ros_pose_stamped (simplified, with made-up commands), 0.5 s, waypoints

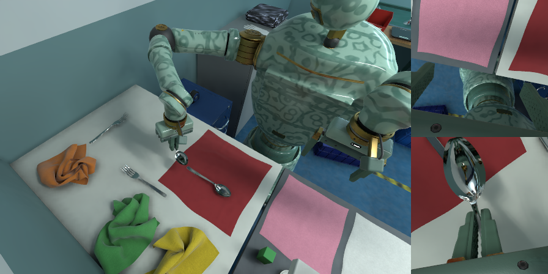R 519 -284 855, 12 -6 -99, 91 -39 13, 6. L 394 143 1003, 0 0 -100, -2 -100 0, 110. Base. Camera 773 7 1405, -51 -32 -79, -57 82 4
right_pose: {position: {x: 0.5185, y: -0.2841, z: 0.8548}, orientation: {x: 0.832, y: 0.551, z: 0.034, w: 0.058}}
right_gripper: {position: 0.0061}
left_pose: {position: {x: 0.3935, y: 0.1428, z: 1.0025}, orientation: {x: -1.000, y: 0.009, z: 0.001, w: 0.002}}
left_gripper: {position: 0.1100}
base: {forward: 0.0000, left: 0.0000, turn_left: 0.000}

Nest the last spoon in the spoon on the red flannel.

right_pose: {position: {x: 0.5243, y: -0.1676, z: 0.8441}, orientation: {x: 0.747, y: 0.661, z: 0.043, w: 0.051}}
right_gripper: {position: 0.0058}
left_pose: {position: {x: 0.3935, y: 0.1429, z: 1.0024}, orientation: {x: -1.000, y: 0.009, z: 0.001, w: 0.002}}
base: {forward: 0.0001, left: -0.0001, turn_left: 0.000}
